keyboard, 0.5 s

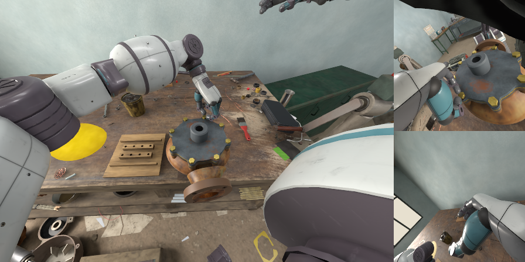R 280 49 661, -88 38 -30, -31 2 95, 84, tips 21 6 153, 30 110 155, 6 110 155. L 43 376 421, 1 100 -3, -73 3 68, 1, tips 21 -41 132, 27 -70 136, 9 -56 79. Base. Head -38 48. Camera 556, 0 74 67, 100 0 0

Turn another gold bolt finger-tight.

R> x1 L> a2 f1 s1 q10 z7 thumb -1 6 0 index -1 -7 0 middle 0 0 1
